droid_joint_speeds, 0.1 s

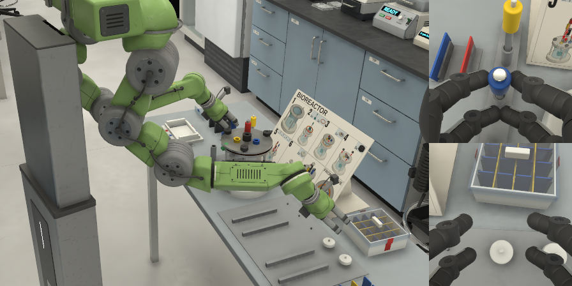R joints 37 -28 64 56 43 -66 70, 531 -427 105, 66 -6 -75, -10 -100 0, 50, tips 19 -33 147, 18 33 147, -18 33 146, -18 -33 147. L joints -8 -28 59 70 16 -71 116, 583 146 139, 64 -2 -77, -4 -100 0, 15, tips 18 14 147, 18 -17 146, -18 -6 143, -18 6 143. Torso joints 785. Base. Camera -481 -1223 1033, 51 71 -49, 82 -57 3

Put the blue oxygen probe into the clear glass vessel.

[0.00, 0.00, 0.00, 0.00, 0.00, 0.00, 0.00, 0.61, 0.000, 0.000, 0.000, 0.000, 0.000, 0.000, 0.000, 0.000, 0.000, 0.000, 0.000, 0.000, 0.00, -0.06, 0.10, 0.07, 0.04, -0.12, 0.04, 1.00, 0.001, -0.024, -0.021, 0.000, 0.029, -0.032, 0.000, 0.029, -0.025, 0.000, -0.029, -0.025, 0.000, 0.000, 0.000, 0.00]
